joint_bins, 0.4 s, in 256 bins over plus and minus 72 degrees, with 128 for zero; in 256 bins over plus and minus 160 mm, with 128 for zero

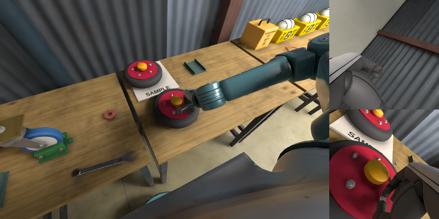R joints 92 63 -117 134 27 -76 105, 412 -271 56, 0 0 -100, 95 -30 0, 2, tips 17 34 106, 18 60 108, 6 43 74. L joints 32 99 21 133 34 -80 145, 434 438 631, 100 -9 2, -8 -96 -26, 96, tips 15 12 123, 21 -106 124, 4 -106 125. Torso joints 309. Base. Head -25 54. Camera 134 -32 535, 53 -25 -81, -42 -91 0

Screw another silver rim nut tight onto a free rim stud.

122 106 140 119 153 87 180 0 129 132 126 130 122 125 128 128 126 128 129 128 128 128 128 128 255 128 128 128 128 128 128 128 128 128 127 128 128 128 128 128
